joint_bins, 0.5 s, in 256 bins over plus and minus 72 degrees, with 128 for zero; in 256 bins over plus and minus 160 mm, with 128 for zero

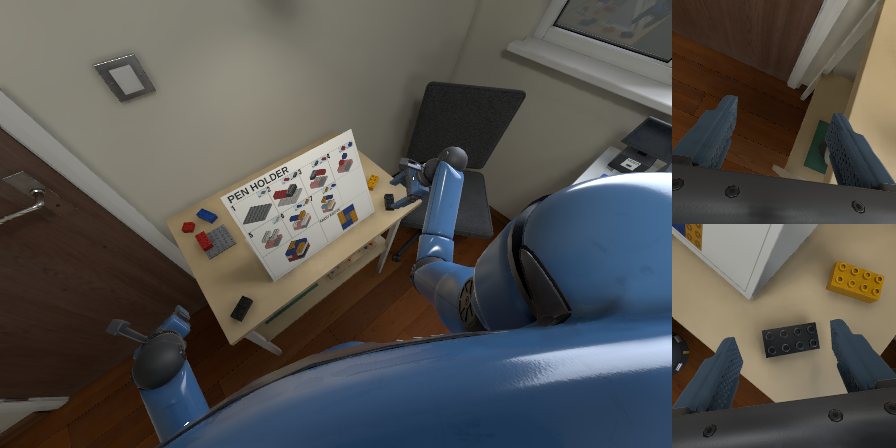R joints 38 22 91 33 -107 84, 537 -422 76, 36 39 -85, 90 -39 20, 80. L joints 10 -29 141 -14 -71 -158, 372 318 84, 59 33 -74, 52 -85 3, 80. Torso joints 595. Base. Camera 95 -26 748, 50 -20 -84, -37 -93 0

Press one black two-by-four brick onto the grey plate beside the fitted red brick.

132 142 90 147 127 128 217 128 128 128 128 128 128 218 128 128 128 128
